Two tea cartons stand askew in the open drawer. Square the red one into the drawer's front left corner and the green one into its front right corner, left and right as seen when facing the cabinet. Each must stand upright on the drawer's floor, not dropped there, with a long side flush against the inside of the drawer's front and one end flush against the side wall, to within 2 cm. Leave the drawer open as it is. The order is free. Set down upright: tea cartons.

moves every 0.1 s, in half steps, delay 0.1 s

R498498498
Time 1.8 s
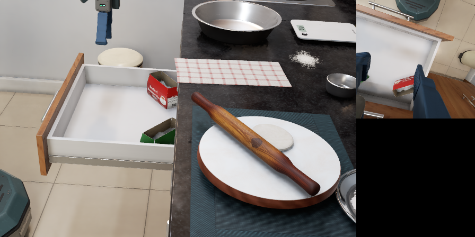C532 R444656625501600500504500600090e374528609

R505500488504508502500
R515504471509522505500
R522508456513534507500
R524510454515536509500
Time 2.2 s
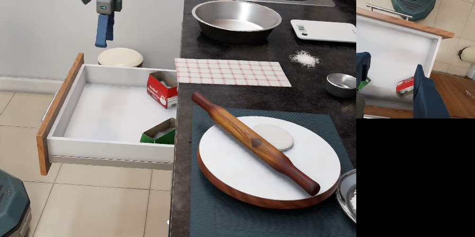C532 R447657620498600505517495598090e377530605

R526510454517536507500
R528510453516536505500
R528510451516538505500
R528510451516536503500
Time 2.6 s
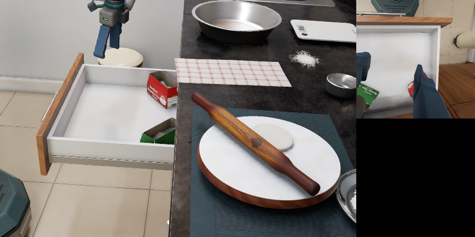C532 R453660611496598518543486589090e383535597

R528510453516536503500
R528508453516536501500
R530508453516536499500
R530510451516536499500
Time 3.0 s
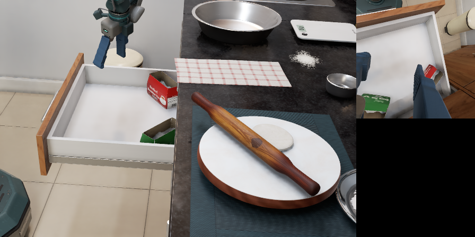C532 R459662601501596530564477573090e386539587

R532510451516538497500
R534510449516538495500
R532510449514538495500
R531510447512538495500
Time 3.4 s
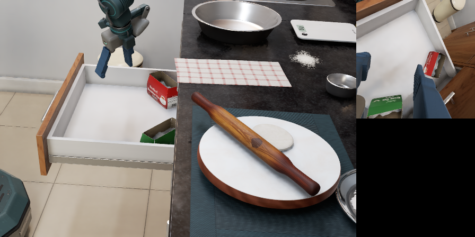C532 R466665590512591538580468550090e388543578

R533508447510538495500
R533510447507538493500
R535510445505540493500
R533510445504540496500
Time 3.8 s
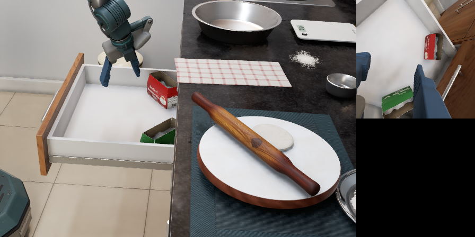C532 R474667579526588539589463525090e388546572

R533508445504540496500
R533508445502540496500
R533508445500542496500
R533508445500542498500
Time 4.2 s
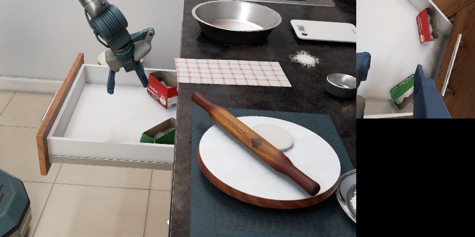C532 R480669569537587533592461501090e389548568

R531510445500540498500
R531510443500540498500
R531510445500540498500
R531510445498540496500
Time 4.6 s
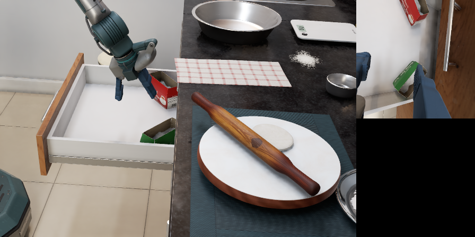C532 R487672557546586521588460474090e390552566

R531510445498540496500
R531512445498542498500
R527514447500540498500
R526512454500536496500
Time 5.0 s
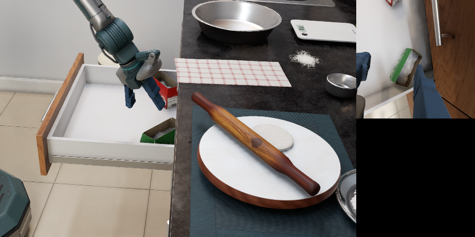C532 R494675545551586507576459450090e392556564

R515508467498524498500
R507502485498512498500
hold
hold
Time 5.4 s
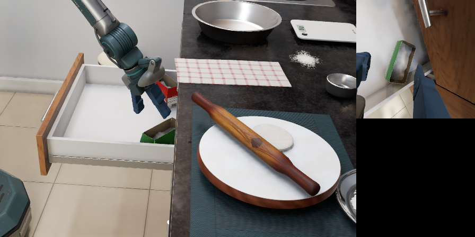C532 R497677539553585500567458439090e394560563

hold
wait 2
R494496503
hold
hold
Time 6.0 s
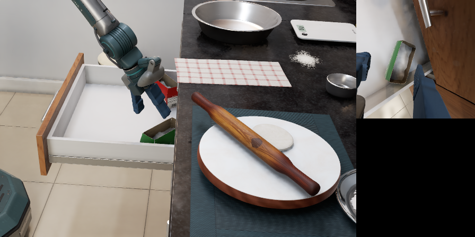C532 R497677539553585499567458439090e394560563

R498496502
hold
R498500502
R506516497496498498500
R514534495494498497500
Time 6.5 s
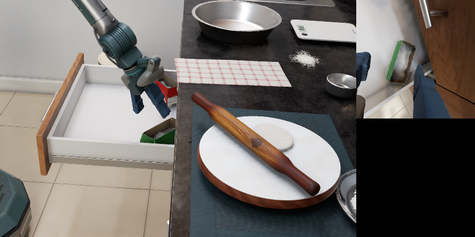C532 R497677539553585499567458440090e394560563

R515548493496498496500
R515550493498498496500
R511546493
R508540495
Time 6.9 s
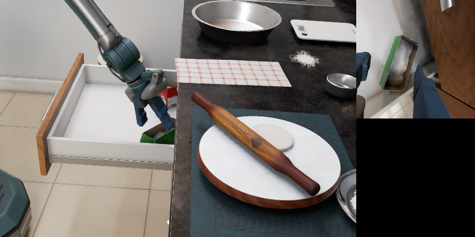C532 R501689537554584498568455442090e398571562

R506532497
R504526498
R502512500
R498502500
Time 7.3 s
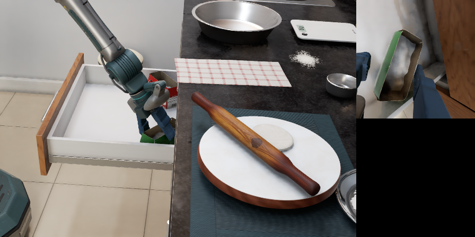C532 R502695537554584498568455442090e399577561

hold
hold
R498496502500500498477
hold
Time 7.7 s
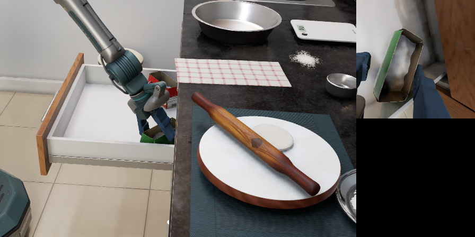C532 R502694537555584498567454442090e399577561

hold
hold
hold
hold
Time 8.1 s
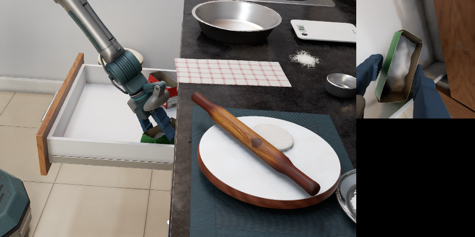C532 R502694537555584498567454442071e399577561

R496494500498500500493
R484478501498496500504
R466462505500488500500
R437460510500478500500
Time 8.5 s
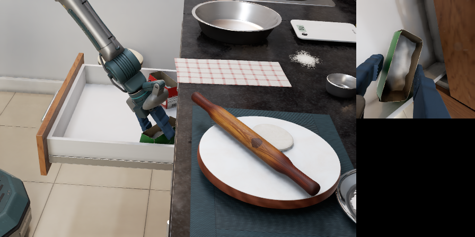C532 R501692537555584499568455443069e399575561

R407472514500468502500
R391484518502464502500
R387492520504462502500
R388498522502462504500
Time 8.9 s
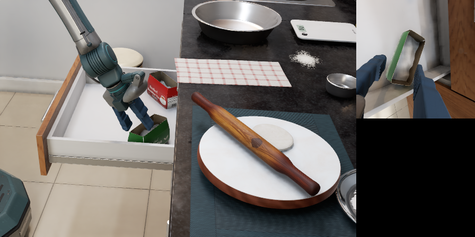C532 R480688540553584512580455461065e391559556

R407498520502470504500
R449498513502484502500
R483500508502494502500
R496500504500498502500
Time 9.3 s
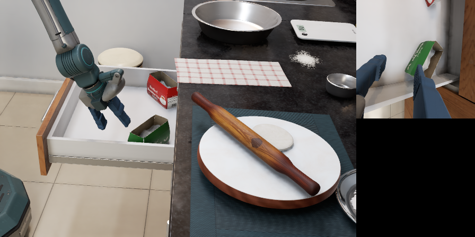C532 R468688542550584520585456472065e387555553

hold
R498496502500500500525
R498480502
R500460502
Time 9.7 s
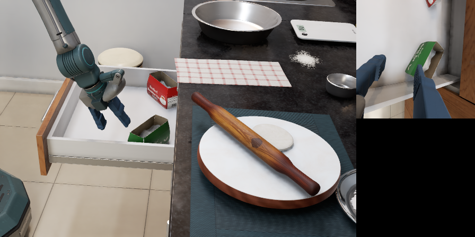C532 R468687542549585520586457472084e387555554

R526454502500510502500
R562470500500520504500
R589488502503528506500
R595500502503530506500
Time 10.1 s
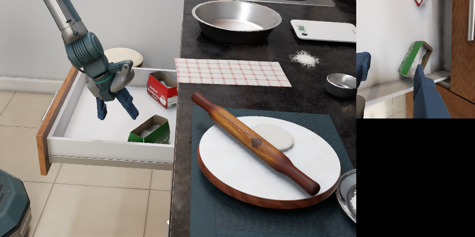C532 R479681542549586515583459462090e389555558

R581514503502526504500
R560532503500520502500
R534546503500512500500
R516550503
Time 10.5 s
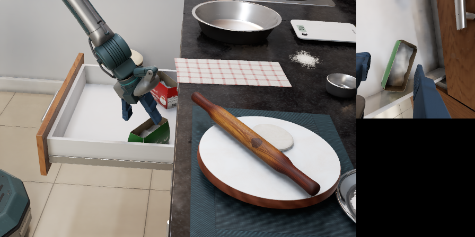C532 R492686542548587510578462450090e394563560

R506544503
R502534504
R500520504
hold
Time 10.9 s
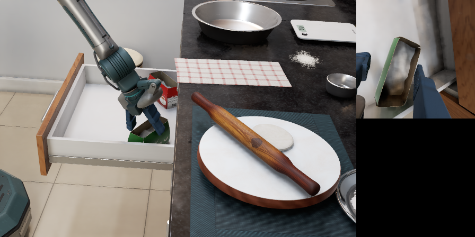C532 R494694543549587509577462449090e398572560

R496502502
hold
hold
hold
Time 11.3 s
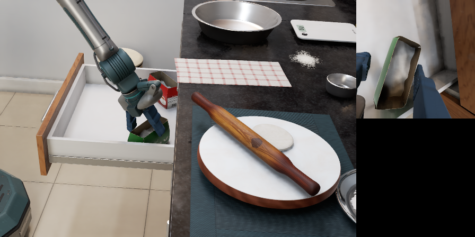C532 R494695543549587509577462449090e398573560

R498498502500500500476
hold
hold
hold
hold
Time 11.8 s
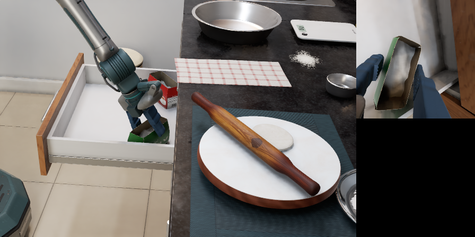C532 R494695543549587509577462449070e398573560

hold
R498496500498500498495
hold
hold
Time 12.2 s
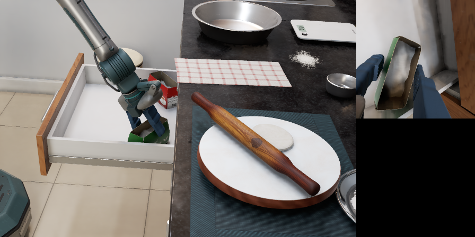C532 R494695543549587509577462449069e398573560

R498498502500500500500
R498498502
hold
hold
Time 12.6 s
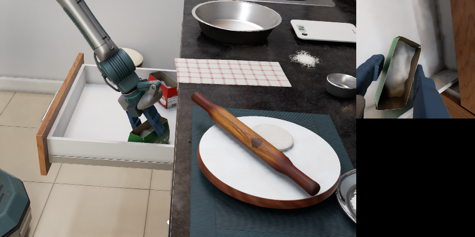C532 R494695543549587509577462449069e398573560

R482478504500496500500
R464460507500490500500
R433458510500478498500
R405474515500470500500
R425490511500478500500
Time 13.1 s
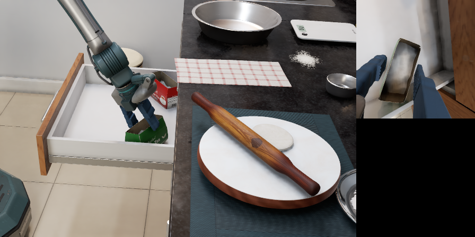C532 R487690544548587513581461456064e394565559

hold
hold
R500498502500500500525
R508500501502500502500
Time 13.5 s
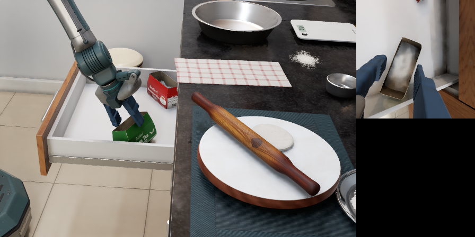C532 R478689545547587517585461463064e391559558

R518504498507502505500
R524512498509502507500
R522512498509502507500
R520514500509502507500
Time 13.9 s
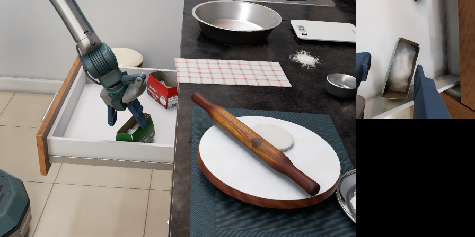C532 R482690544545587520585465461089e393564557

R520516498509502507500
R518520498511502507500
R516520499511502507500
R514520501510502505500
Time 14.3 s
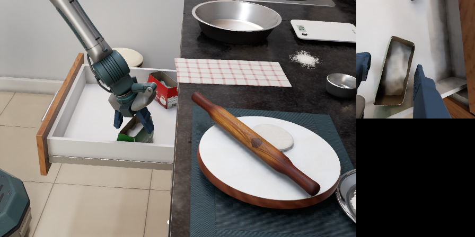C532 R486695544539588526587474458089e396575555

R514518501509502505500
hold
R502502502502502500500
hold
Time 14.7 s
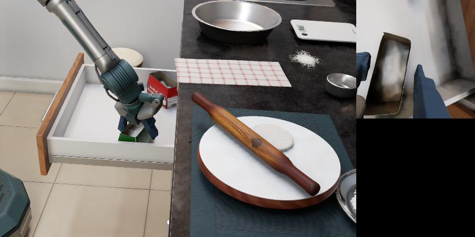C532 R489698544536588530587479456090e397581554

hold
R493496511500492500500
R487496517500484500500
R486496521500482500500
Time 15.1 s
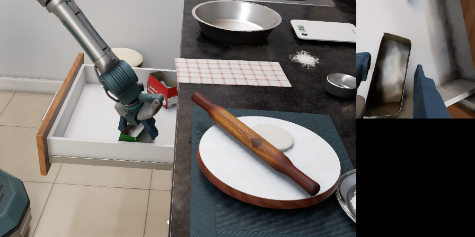C532 R488698545535588532588479458089e397581554

R487498517500486500500
R493498511500492500500
R496496504
R498496502
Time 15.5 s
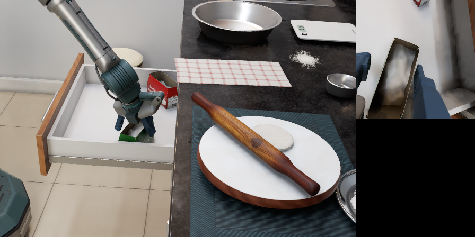C532 R486698547533588534592479466089e397581554

R498496502500500500473
hold
hold
hold
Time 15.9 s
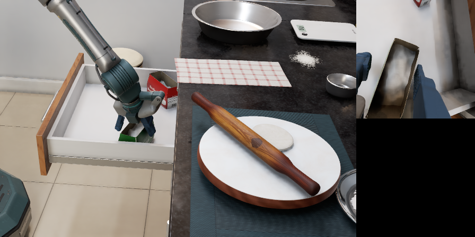C532 R486698548532588535592480466071e397581554

hold
hold
hold
R498498500500500500494
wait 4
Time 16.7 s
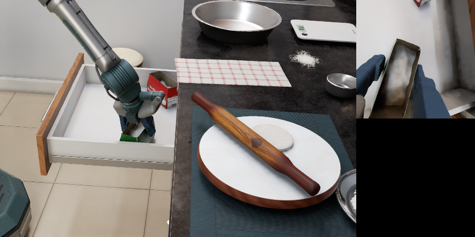C532 R486698547532588535592480466067e397581554

hold
hold
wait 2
R486488503500498498500
R472478504500494498500
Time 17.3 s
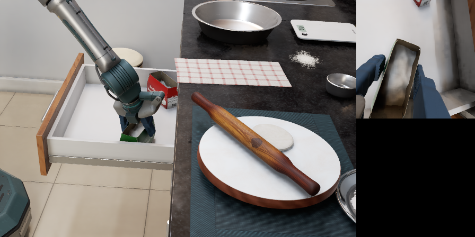C532 R486698548533588535592479466067e397580554

R450474506500490500500
R432482508500484502500
R419490511500482502500
R411494510500480500500
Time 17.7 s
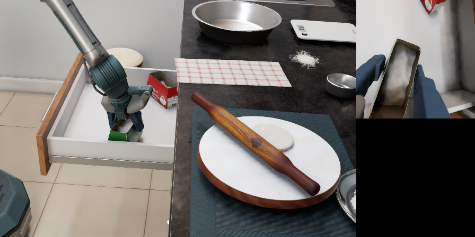C532 R476695548530588537594479473067e395572553

R407496510500480500500
R409498510500480502500
R415498510500480502500
R420498509500482502500
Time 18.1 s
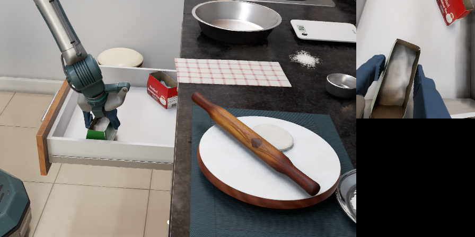C532 R455695550525588541597478488067e389562550

R432498508500484502500
R448498507500488502500
R470498505
hold
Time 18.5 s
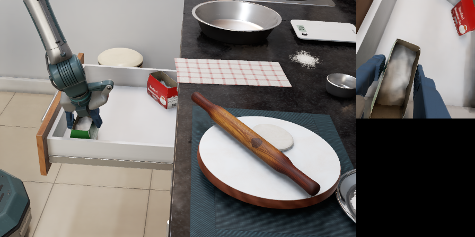C532 R444695551521588543598479496067e386558549

R498496502
hold
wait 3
R500496500
hold
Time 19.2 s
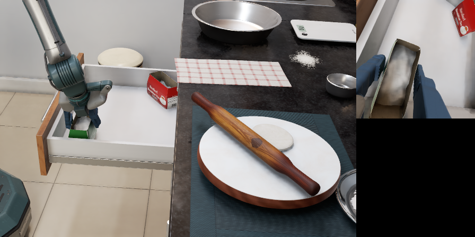C532 R444695551521588543598479496067e386558549

hold
R498496502
hold
R494498501
R488504495500498502500
R485510493
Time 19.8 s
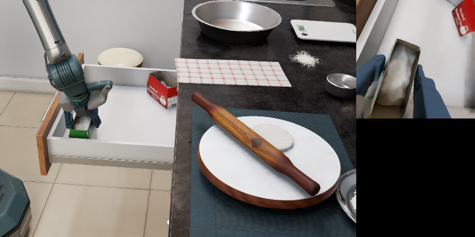C532 R444695551520588543598479496067e386558548

R488512497500500502500
R492508501500500500510
R496502500
hold
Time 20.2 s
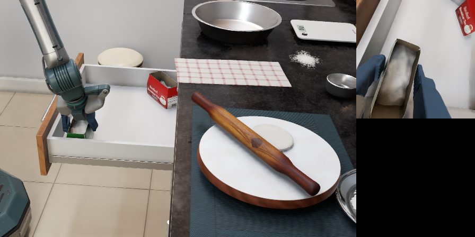C532 R442698550519588543598480497067e386560547

hold
hold
R498498502
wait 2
R498474502
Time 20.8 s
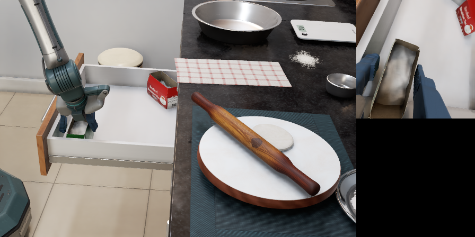C532 R442698550519588543598480497077e386560547

R500448502
R506430499498502498500
R514432497496502496513
R541442492491506491500
